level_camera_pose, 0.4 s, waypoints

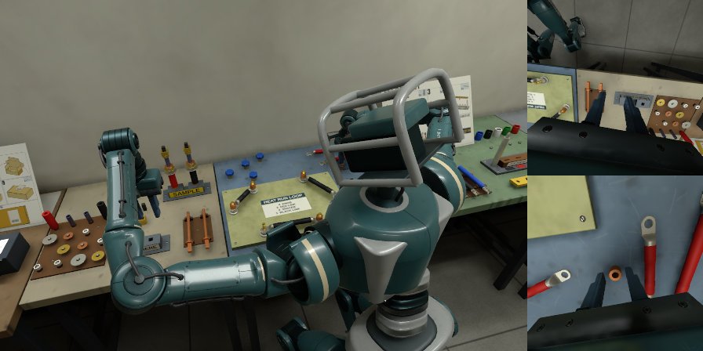R 290 795 1067, 0 100 0, -31 0 95, 36. L -324 555 573, 1 100 0, -99 1 -11, 33. Base. Camera 822, -3 62 79, 100 6 0
R572699517500600500469500595036 L419639393501600500401501489033 B500500500

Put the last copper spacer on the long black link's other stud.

R573701517
